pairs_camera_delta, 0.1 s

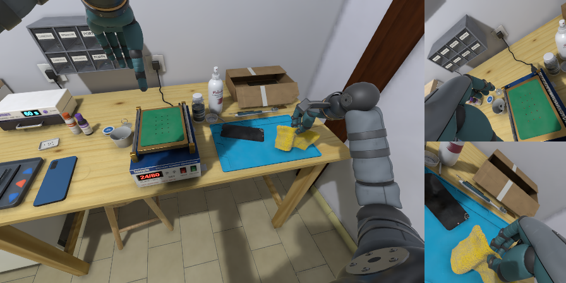R 277 -37 589, 0 67 75, -12 -74 66, 0, tips 16 43 122, 21 56 125, 4 57 124, -13 54 122, -28 56 110. L -153 -143 377, 0 71 70, 40 65 -65, 96, tips 15 12 123, 21 -106 124, 4 -106 125, -13 -107 122, -28 -104 102. Camera 1225, 0 -71 -71

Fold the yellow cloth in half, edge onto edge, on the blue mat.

R: position x=+2 y=+10 z=-10 rotation rx=-0.4 ry=-2.4 rz=-1.8 grip=+1 thumb thumb_x=+0 thumb_y=+3 thumb_z=-1 index index_x=+0 index_y=-4 index_z=-1 middle middle_x=+0 middle_y=-1 middle_z=+0 ring ring_x=+0 ring_y=-1 ring_z=+0 little little_x=+0 little_y=+0 little_z=+0 | L: position x=+0 y=+0 z=+0 rotation rx=+0.1 ry=+0.0 rz=+0.0
